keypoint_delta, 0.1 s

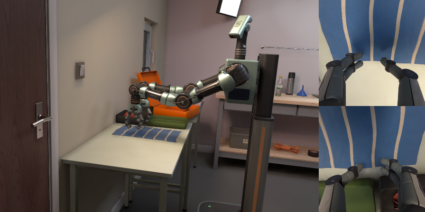R -89 478 1931, 2 100 -5, -97 3 23, 40, tips 0 -29 145, 12 28 147, -12 28 146. L -134 477 1750, -2 100 1, 97 2 -24, 40, tips 0 29 145, 12 -28 146, -12 -28 147. Base. Camera 538, 1 19 98, 100 -5 0

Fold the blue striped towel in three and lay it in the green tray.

R503515499501502503492500505t500500501i500500500m500500500 L500515497496500502505501499t500500500i500500500m500500499 B500500500
